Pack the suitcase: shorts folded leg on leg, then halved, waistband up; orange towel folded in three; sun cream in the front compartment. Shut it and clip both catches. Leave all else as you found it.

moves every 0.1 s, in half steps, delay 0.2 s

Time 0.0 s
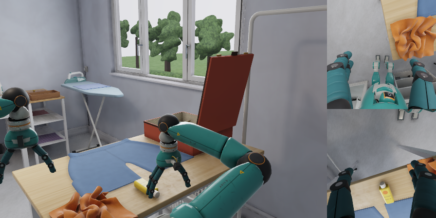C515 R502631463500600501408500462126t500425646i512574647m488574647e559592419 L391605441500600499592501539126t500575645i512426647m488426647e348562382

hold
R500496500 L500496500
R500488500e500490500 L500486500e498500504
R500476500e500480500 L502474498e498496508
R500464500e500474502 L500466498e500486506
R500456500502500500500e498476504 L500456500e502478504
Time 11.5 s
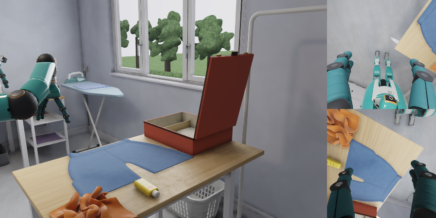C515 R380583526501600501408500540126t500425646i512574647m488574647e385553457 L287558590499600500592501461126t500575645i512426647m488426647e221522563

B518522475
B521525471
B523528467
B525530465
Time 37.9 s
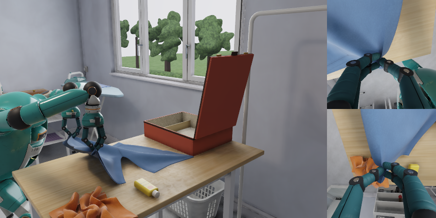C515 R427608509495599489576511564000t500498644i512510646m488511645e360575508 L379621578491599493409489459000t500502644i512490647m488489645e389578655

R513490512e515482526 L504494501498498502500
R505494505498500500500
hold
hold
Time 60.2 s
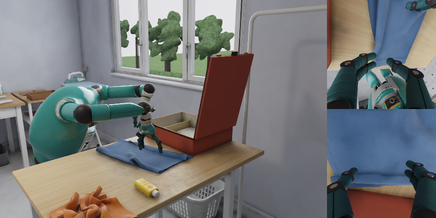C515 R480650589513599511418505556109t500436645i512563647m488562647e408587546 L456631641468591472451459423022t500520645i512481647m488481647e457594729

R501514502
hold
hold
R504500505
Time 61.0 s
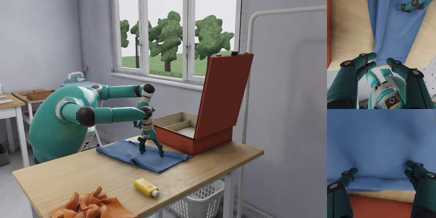C515 R483653593511599511418503557109t500436645i512563647m488562647e412589548 L456631641468591472451459423022t500520645i512481647m488481647e457594728

R518500523500498504500
R517500525
R516500523
R516500523
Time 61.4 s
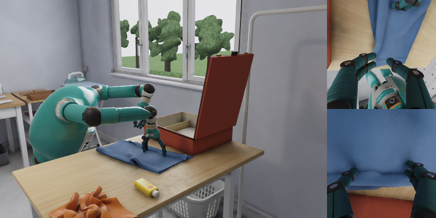C515 R486654597508599512417500556109t500436645i512563647m488562647e418591552 L456631641468591472451459423022t500520645i512481647m488481647e457594728

R518500523
R518498523
R516498523
R516498523
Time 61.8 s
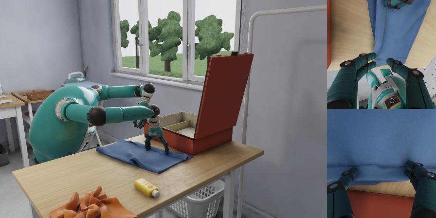C515 R490653603508599512417500556109t500436645i512563647m488562647e422592556 L456631641468591472451459423022t500520645i512481647m488481647e457594728

R516498523
R516498523
R516498523
R516498523
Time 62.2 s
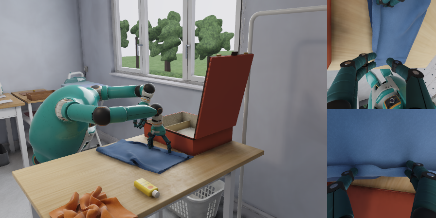C515 R493653607508599512417500556109t500436645i512563647m488562647e426592560 L456631641468591472451459423022t500520645i512481647m488481647e457594728

R516498523e518492523
R514498520e513494518
R513498518
R511500513
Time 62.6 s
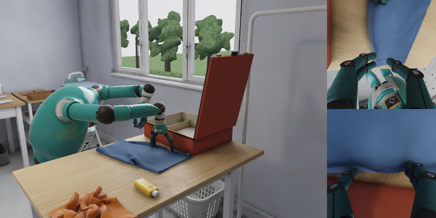C515 R496653612508599512417500556109t500436645i512563647m488562647e430591565 L456631641468591472451459423022t500520645i512481647m488481647e457594728

R507498510
hold
hold
hold
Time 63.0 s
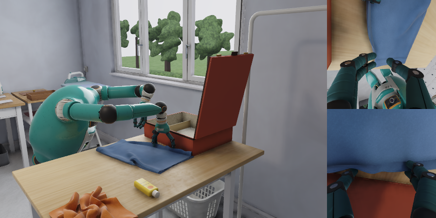C515 R498652615508599512417500556109t500436645i512563647m488562647e431592567 L456631641468591472451459423022t500520645i512481647m488481647e457594728

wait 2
R502490499
R503478501
R503464501
R500458500
R500456500499504503500
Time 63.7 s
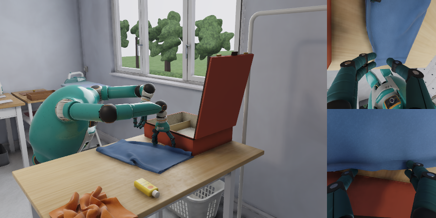C515 R498649615508599512417500556109t500436645i512563647m488562647e431590567 L456631641468591472451459423022t500520645i512481647m488481647e457594728

R497456499499506503500
R494458496498508501500
R489458492496510502500
R483460488496510502500
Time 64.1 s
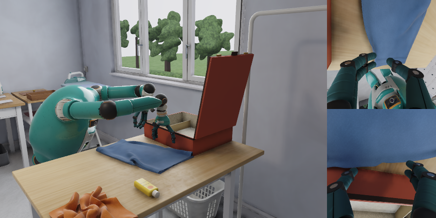C515 R498639614507599511419500559109t500436645i512563647m488562647e431586568 L456631641468591472451459423022t500520645i512481647m488481647e457594728

R478462486498510501500
R472464485499510503500
R472464483497508504500
R471468481497508504500
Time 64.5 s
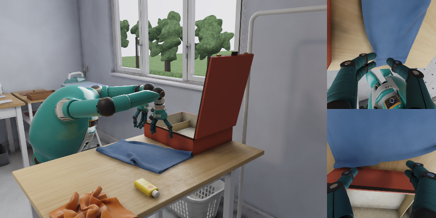C515 R494631612507599509424500565109t500436645i512563647m488562647e428581565 L456631641468591472451459423022t500520645i512481647m488481647e457594728

R472474483498508501500
R477480485498506501500
R484488490
R491494495
